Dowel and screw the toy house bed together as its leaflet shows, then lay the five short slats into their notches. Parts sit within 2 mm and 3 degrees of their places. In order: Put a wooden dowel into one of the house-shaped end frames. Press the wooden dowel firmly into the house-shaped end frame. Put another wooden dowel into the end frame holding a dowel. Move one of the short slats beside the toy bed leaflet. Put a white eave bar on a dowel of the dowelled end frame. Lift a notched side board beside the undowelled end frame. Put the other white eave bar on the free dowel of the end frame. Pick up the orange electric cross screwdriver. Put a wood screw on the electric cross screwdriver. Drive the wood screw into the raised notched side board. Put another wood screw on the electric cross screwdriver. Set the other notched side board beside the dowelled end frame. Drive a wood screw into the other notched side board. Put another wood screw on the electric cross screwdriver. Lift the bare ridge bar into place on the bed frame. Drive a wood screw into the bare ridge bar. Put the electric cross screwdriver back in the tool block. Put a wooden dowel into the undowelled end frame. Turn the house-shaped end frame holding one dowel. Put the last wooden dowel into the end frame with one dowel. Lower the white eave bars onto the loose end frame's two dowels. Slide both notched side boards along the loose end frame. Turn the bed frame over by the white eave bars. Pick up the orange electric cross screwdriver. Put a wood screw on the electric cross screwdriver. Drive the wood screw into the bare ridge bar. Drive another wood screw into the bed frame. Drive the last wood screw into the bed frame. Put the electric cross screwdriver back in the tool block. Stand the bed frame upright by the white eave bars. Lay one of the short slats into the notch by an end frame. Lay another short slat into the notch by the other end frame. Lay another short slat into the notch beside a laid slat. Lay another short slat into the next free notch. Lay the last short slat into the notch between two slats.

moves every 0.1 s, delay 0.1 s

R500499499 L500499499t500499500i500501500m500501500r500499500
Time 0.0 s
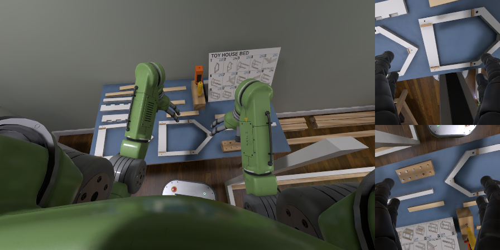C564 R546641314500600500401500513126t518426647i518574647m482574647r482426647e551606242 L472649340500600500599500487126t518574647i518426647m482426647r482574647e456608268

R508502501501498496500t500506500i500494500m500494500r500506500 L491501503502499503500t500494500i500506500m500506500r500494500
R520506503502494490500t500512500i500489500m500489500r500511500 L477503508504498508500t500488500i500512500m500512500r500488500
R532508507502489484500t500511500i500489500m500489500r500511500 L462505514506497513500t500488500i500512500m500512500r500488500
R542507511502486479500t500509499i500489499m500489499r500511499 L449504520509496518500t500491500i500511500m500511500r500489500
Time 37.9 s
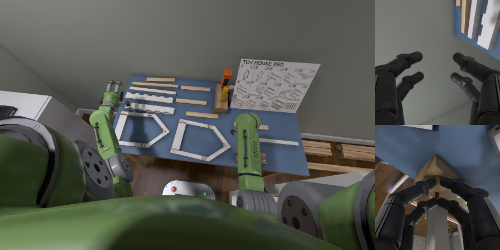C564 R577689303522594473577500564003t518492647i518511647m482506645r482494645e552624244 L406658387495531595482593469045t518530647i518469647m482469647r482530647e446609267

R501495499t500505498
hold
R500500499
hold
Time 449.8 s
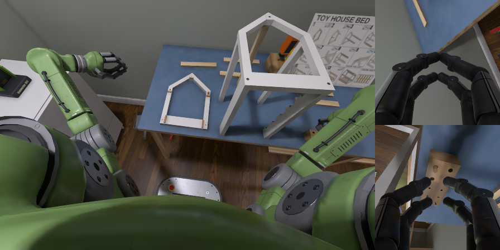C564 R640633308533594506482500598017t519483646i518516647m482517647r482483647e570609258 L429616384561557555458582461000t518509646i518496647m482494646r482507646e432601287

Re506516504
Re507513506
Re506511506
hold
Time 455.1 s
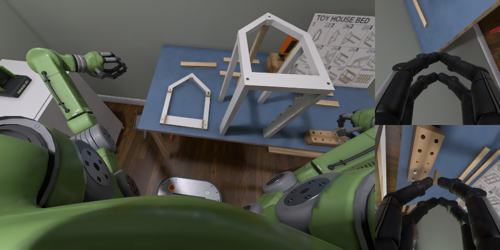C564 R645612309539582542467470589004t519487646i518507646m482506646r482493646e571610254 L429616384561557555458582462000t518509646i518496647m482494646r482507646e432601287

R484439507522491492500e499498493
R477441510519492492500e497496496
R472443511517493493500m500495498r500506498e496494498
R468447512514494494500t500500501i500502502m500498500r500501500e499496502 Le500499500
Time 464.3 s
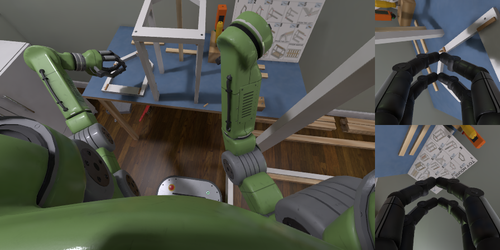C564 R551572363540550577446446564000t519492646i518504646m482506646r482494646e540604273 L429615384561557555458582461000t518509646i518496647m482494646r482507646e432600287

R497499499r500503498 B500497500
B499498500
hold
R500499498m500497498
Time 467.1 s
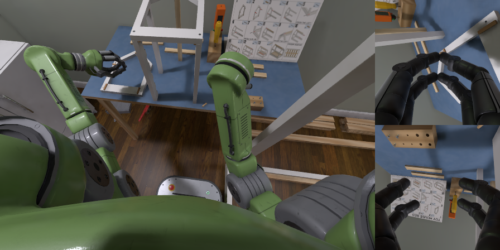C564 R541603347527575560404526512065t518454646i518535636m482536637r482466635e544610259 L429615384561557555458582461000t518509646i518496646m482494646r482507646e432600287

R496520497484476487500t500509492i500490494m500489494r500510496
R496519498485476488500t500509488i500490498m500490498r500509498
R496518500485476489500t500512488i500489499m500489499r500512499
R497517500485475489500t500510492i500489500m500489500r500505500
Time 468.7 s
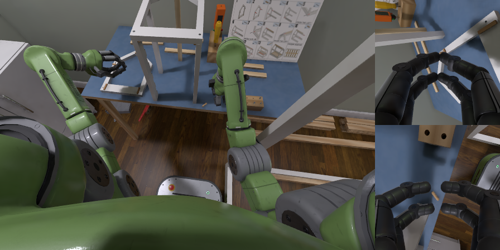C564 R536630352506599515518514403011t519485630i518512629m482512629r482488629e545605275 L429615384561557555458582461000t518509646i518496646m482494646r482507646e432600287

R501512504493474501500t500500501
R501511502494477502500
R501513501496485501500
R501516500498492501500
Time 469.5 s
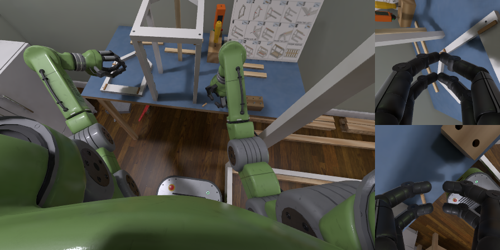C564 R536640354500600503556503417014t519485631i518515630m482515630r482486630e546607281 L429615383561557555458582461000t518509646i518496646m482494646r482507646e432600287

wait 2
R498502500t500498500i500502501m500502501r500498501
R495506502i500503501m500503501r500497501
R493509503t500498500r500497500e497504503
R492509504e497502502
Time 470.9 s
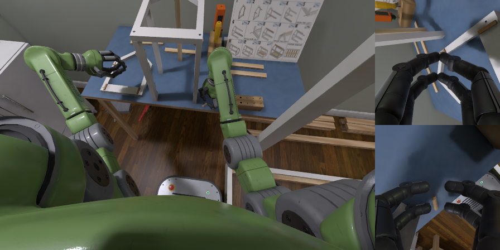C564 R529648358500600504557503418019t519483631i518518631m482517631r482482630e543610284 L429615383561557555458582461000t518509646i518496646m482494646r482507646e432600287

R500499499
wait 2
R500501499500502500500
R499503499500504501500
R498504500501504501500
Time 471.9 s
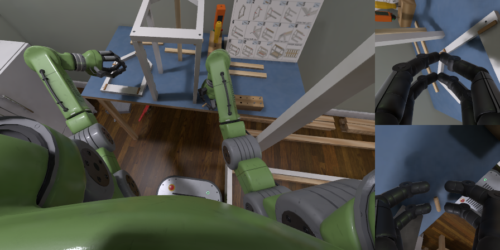C564 R528650358500600504552504414019t519483631i518518631m482517631r482482630e543611283 L429615383561557555458582461000t518509646i518496646m482494646r482507646e432600287

hold
R502501499
R502504499500500501500
R502505499
R501503499
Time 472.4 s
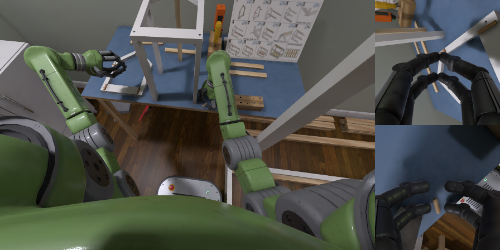C564 R529652358499600504552504414019t519483631i518518631m482517631r482482630e543612283 L429615383561557555458582461000t518509646i518496646m482494646r482507646e432600287

hold
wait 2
R501500499
R501501499
R501501499
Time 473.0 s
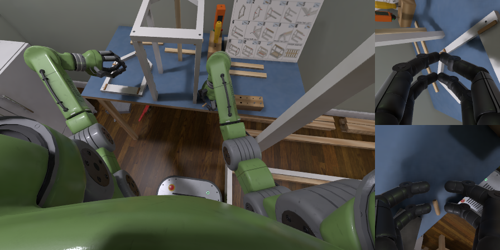C564 R529652358499600504551504414019t519483631i518518631m482517631r482482630e543612283 L429615383561557555458582461000t518509646i518496646m482494646r482507646e432600287

R500501499
R500501499
R501501499
R501501499500500500500
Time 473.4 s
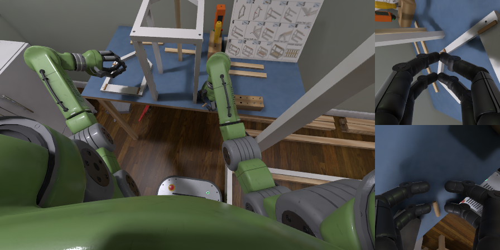C564 R529653358499600504552504414019t519483631i518518631m482517631r482482630e544612283 L429615383561557555458582461000t518509646i518496646m482494646r482507646e432600287

hold
hold
Rt500506500i500495500m500495500r500505500
Lm500504498
Ri500495500m500495500r500505500
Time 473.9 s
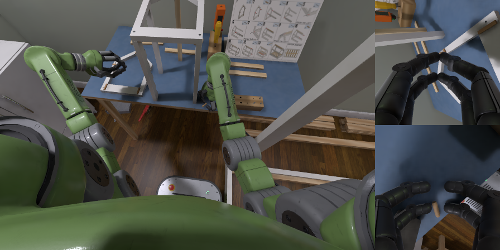C564 R529653358499600504552504414012t519487631i518515631m482514630r482485631e543612283 L429615384561557555458582461000t518509646i518496646m482494646r482507646e432600287

Rt500503500i500495500m500495500r500505500
Rt500503500i500495500m500495500r500505500
Rt500503500i500495500r500505500
Rt500504500i500495500m500498501r500502500
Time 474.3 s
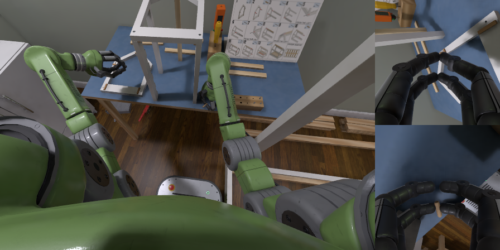C564 R529653358499600504552504414002t519491631i518509631m482510630r482490631e543612283 L429615384561557555458582461000t518509646i518496646m482495646r482507646e432600287

Rt500504500i500495500m500501500r500500499
Rt500504500
Rt500500498i500498498m500497498r500504498
Rt500501498i500496497m500495498r500506498
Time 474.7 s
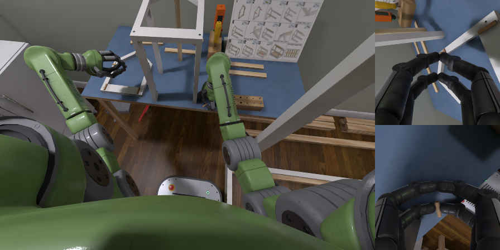C564 R529653358499600504552504414000t519494631i518507631m482510630r482490630e543612283 L429615384561557555458582461000t518509646i518496646m482495646r482507646e432600287

Rt500501497m500494497r500507497 Lm500503499
hold
Ri500496498
R501501499t500502499
hold
Ri500497498m500495498r500505498 Lt500499499
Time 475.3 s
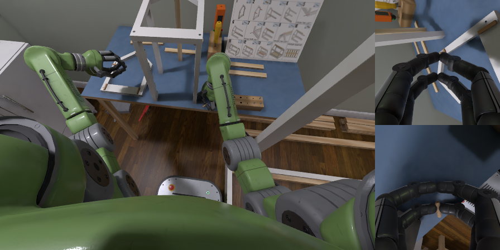C564 R529653358499600504552504414000t519493630i518505630m482510630r482491630e544612283 L429615384561557555458582461000t518510646i518496646m482494646r482507646e432600287

hold
Rt500501500i500499499m500497499r500503499
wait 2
R501496499
R501493499
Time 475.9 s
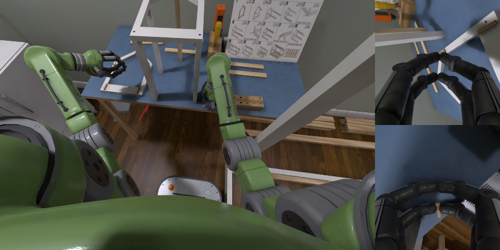C564 R529653358499600504552504414000t519493630i518506630m482510630r482491630e544612283 L429615384561557555458582461000t518510646i518497646m482494646r482507646e432600287

R502491499
R502490499
R503489499 Lt500498500
R504489499
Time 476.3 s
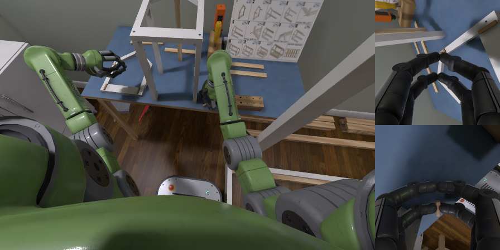C564 R529649358499600504552504414000t519493630i518506630m482510630r482491630e544610283 L429615383561557555458582461000t518510646i518497646m482494646r482507646e432600287

R507488499
R509488498 Lt500498499
R507492498
hold
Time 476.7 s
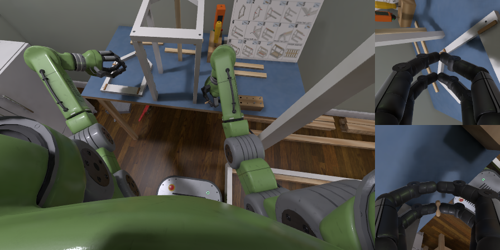C564 R532645358499600504551504414000t519493630i518506630m482510630r482491630e545608283 L429615383561557555458582461000t518509646i518496646m482494646r482507646e432600287

hold
hold
R508489499 L501485499
R515477499502501500500e505485498 L501469499e499495503
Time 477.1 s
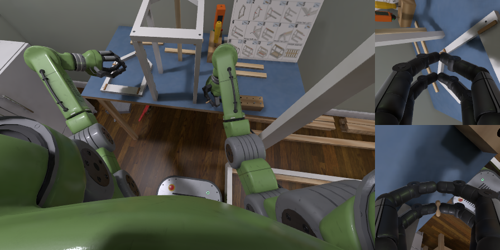C564 R533643358499600504552504414000t519493630i518506630m482510630r482491630e545607283 L429613383561557555458582461000t518509646i518496646m482494646r482507646e432599287

R512464501507504499500 L501457498
R503455505512506498500 L501455498
R498451508514506496500 L500458499
R497451509515506495500 L500465499
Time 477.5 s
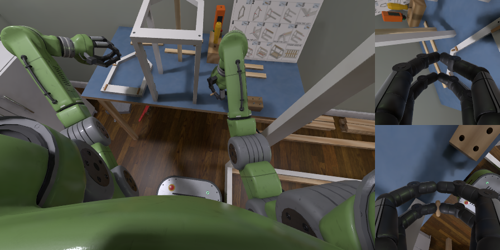C564 R536626361503598519546516412000t519493630i518506630m482510630r482491630e545601282 L429595384560557555458582461000t518509646i518496646m482494646r482507646e429593291

R500452511517506494500 L501480499
R503452511518507494500 L501493499
R506452509519507494500
R507452508520508494500
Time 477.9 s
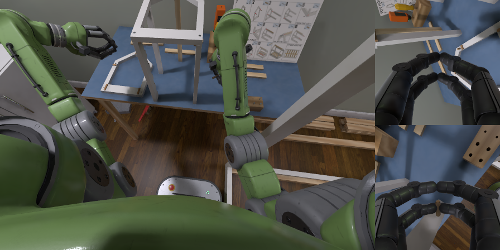C564 R537605366515589543539535415000t519493630i518506630m482510630r482491630e542600282 L429590383561557555458582461000t518509646i518496646m482494646r482507646e429590292

R506452507520509494500
R505452507519510494500
R502452508518511495500
R498453509517511495500 L501499499
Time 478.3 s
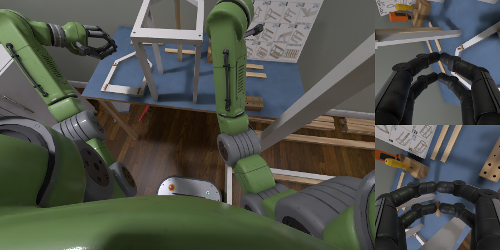C564 R539586370528574561532553421000t519493630i518506630m482510630r482491630e538600285 L429590383561557555458582461000t518509646i518496646m482494646r482507646e429590292

R494453511517512495500
R490453512517512495500
R486455514515512495500
R484457514514512495500
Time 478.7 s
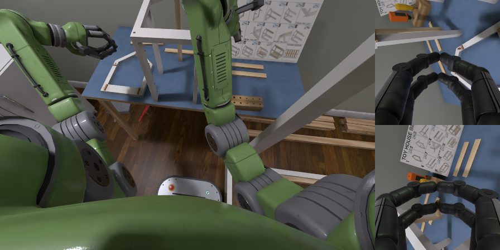C564 R535563376546554571522570432000t519493630i518506630m482510630r482491630e526592293 L429590383561557555458582461000t518509646i518496646m482494646r482507646e429590292

R484459513512511495500
R486464512510510495500
R490477511509508496500
R494490509509506496500
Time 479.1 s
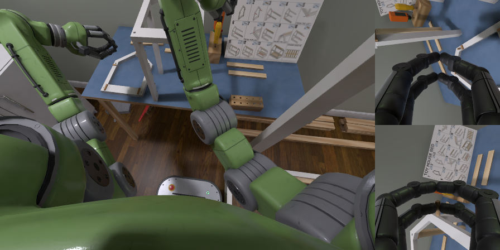C564 R530548382560540569517579440000t519493630i518506630m482510630r482491630e518583297 L429591383561557555458582461000t518509646i518496646m482494646r482507646e429590291

R497497505
R500499501502501499500
hold
hold
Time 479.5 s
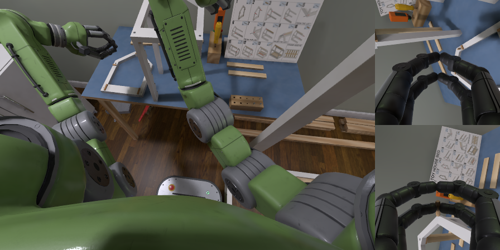C564 R529547384563535569517581444000t519493630i518506630m482510630r482491631e516583297 L429590383561557555458582461000t518509646i518496646m482494646r482507646e429590291

hold
hold
B500501500
B502505500
B504512500
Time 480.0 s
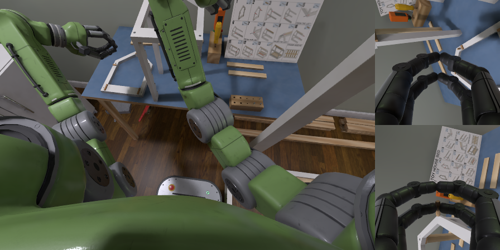C564 R529547384563535569517581444000t519493630i518506630m482510630r482491631e516583297 L429590383561557555458582461000t518509646i518496646m482494646r482507646e429590291

B505519500
B506524500
Lt500499499 B509530500
B511536500
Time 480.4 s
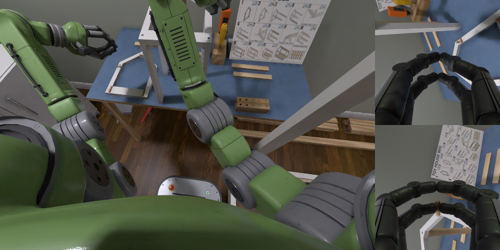C564 R529547384563535569517581444000t519493630i518506630m482510630r482491631e516583298 L429590384561557555458582461000t518509646i518496646m482494646r482507646e429590292

B512541500
B512545500
Lt500498500 B514549500
B515552500
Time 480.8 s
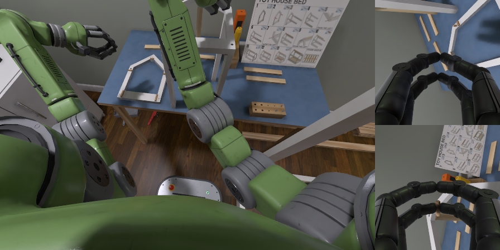C564 R529547384563535569517581444000t519493630i518506630m482510630r482491631e516583297 L429590383561557555458582461000t518510645i518497646m482494646r482507646e429590292

B516556500
B517559500
B518560500
B518561500
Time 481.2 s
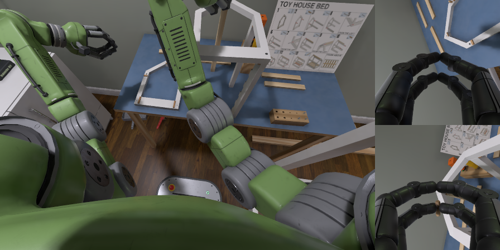C564 R529547384563535569517581444000t519493630i518506630m482510630r482491631e516583297 L429591383561557555458582461000t518510646i518497646m482494646r482507646e429590292

B517562500
Lm500504498 B517562500
B518561500
B517560501
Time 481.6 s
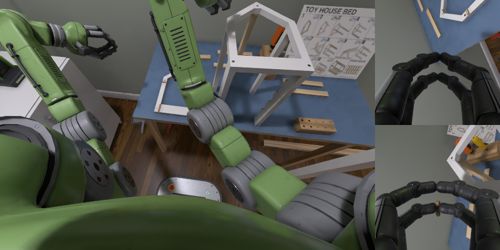C564 R529547384563535569517581444000t519493630i518506630m482510630r482491631e520583296 L429590383561557555458582461000t518510646i518497646m482494646r482507646e432590290

B516558500
B516556500
B515552500
B514548500
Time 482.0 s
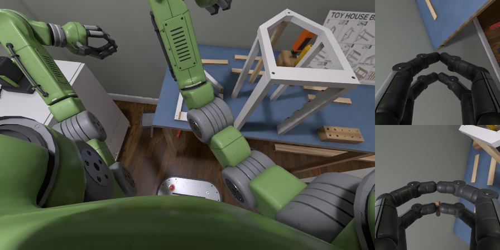C564 R529547384563535569517581444000t519493630i518506630m482510630r482491631e520583296 L429591383561557555458582461000t518510646i518497646m482495646r482507646e432590290

B513544500
B512540500
B510534500
B508529500
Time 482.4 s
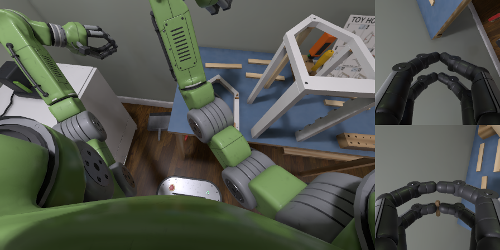C564 R529547384563535569517581444000t519493630i518506630m482510630r482491631e519583296 L429591383561557555458582461000t518510646i518497646m482495646r482507646e432590290

B506523500
B505517500
B503511500
hold
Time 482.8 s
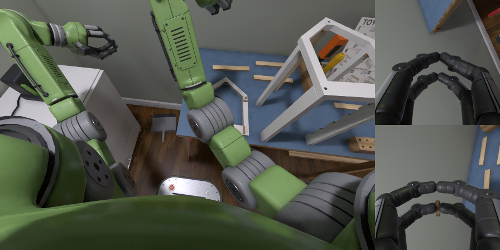C564 R529547383563535569517581444000t519493630i518506630m482510630r482491631e518583297 L429591383561557555458582461000t518510646i518497646m482495646r482507646e431590291

hold
hold
Lm500503498
hold
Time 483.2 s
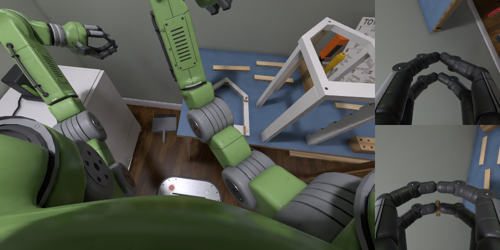C564 R529547384563535569517581444000t519493630i518506630m482510630r482491631e516583297 L429590383561557555458582462000t518510646i518497646m482495646r482507646e429590292

Lm500503499
hold
hold
R502499498
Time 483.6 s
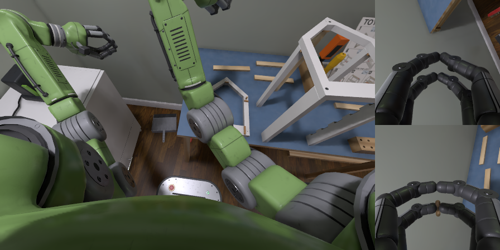C564 R529547384563535569517581444000t519493630i518506630m482510630r482491631e516583297 L429591383561557555458582461000t518510646i518497646m482494646r482507646e429590291

hold
hold
hold
R500515496499500498500
R500533493497500495500
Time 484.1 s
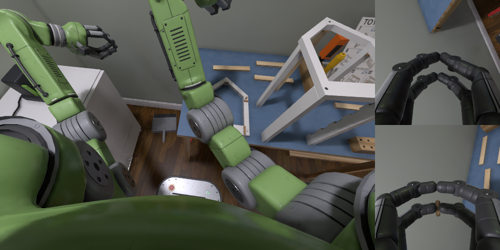C564 R529547384563535569517581444000t519493630i518506630m482510630r482491631e516583297 L429590383561557555458582461000t518510646i518497646m482494646r482507646e429590291

R499548490495501491500
R499556488493501489500
R498561487492501488500
R498562487491501486500
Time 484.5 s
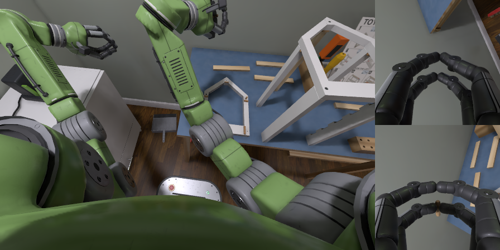C564 R528566380568532567526574438000t519493630i518506630m482510630r482491631e518597290 L429590383561557555458582461000t518510646i518497646m482494646r482507646e429590292

R498562487490501484500
R498562487489501483500
R498559488488502482500
R498555489488502481500
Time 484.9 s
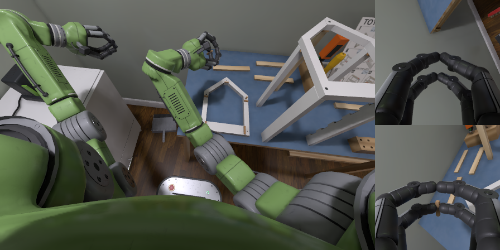C564 R527596374576524561542553427000t519493630i518506630m482510630r482491631e523613279 L429590383561557555458582461000t518510646i518497646m482494646r482507646e429590292

R499550491488501481500
R499545492488501481500
R499539494488501482500
R500534495489501482500
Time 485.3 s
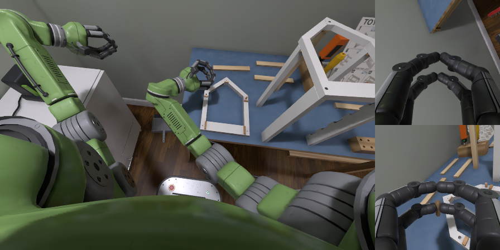C564 R526615371582513556552529419000t519493630i518506630m482510630r482491631e524617276 L429590383561557555458582461000t518510646i518497646m482494646r482507646e429590292

R501530497490501484500
R501528498491501487500
R501526499495500492500
R501525499
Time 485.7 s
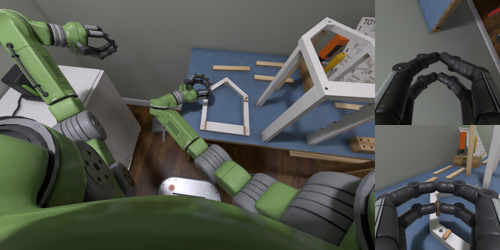C564 R526630370584500554554501416000t519493630i518506630m482510630r482491631e522620277 L429590383561557555458582461000t518510646i518497646m482494646r482507646e429590292

R501515499
R501504499500500501500
hold
hold
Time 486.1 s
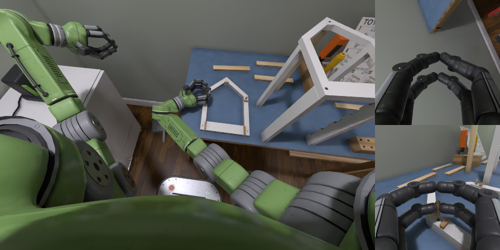C564 R526636370584500554554500416000t519493630i518506630m482510630r482491631e522620277 L429590383561557555458582461000t518510646i518497646m482494646r482507646e429590292

R501501500
R501503500
R501504499
R501504499
